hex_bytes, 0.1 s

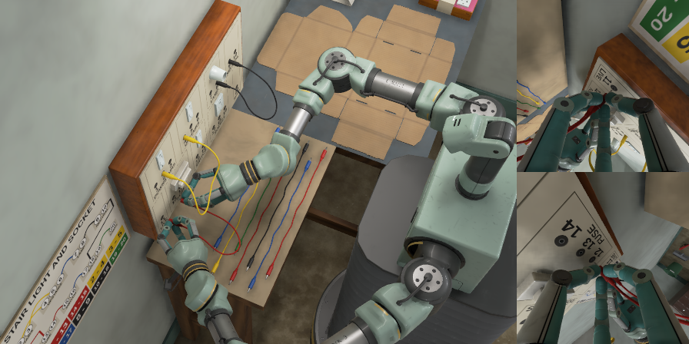R -172 1457 744, -91 27 -32, 39 26 -88, 7, tips 0 -12 146, 11 3 144, -10 3 144. L -203 1457 676, -38 32 87, -91 -30 -29, 7, tips 0 13 147, 10 -3 144, -10 -4 144. Base. Camera 1660, 0 87 49, 100 0 0

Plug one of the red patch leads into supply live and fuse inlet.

8067E58247D9816814FFF80080080080080080080080080080F8118088268207F9FFF800800800800800800800800800800800800
